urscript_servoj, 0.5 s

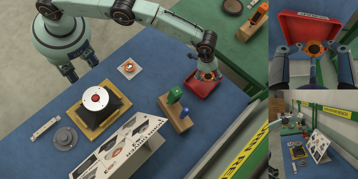R joints -25 60 39 -4 55 -43, 687 322 930, 29 13 -95, 33 92 23, 53, tips 0 -32 146, 32 17 146, -31 18 146. Torso joints 273. Base. Camera 769 -290 1909, -27 29 -92, 71 70 1
servoj([-0.4326, 1.0499, 0.6754, -0.0712, 0.9651, -0.7493])
rq_move(160)
set_thumb([0.000, -0.032, 0.146])
set_index([0.032, 0.017, 0.146])
set_middle([-0.031, 0.018, 0.146])
set_torso([0.273])
set_base([0.000, 0.000, 0.0000])

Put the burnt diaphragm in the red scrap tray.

servoj([-0.4260, 1.1206, 0.6709, -0.0687, 0.8875, -0.7521])
rq_move(186)
set_thumb([0.000, -0.027, 0.145])
set_index([0.023, 0.015, 0.145])
set_middle([-0.023, 0.015, 0.144])
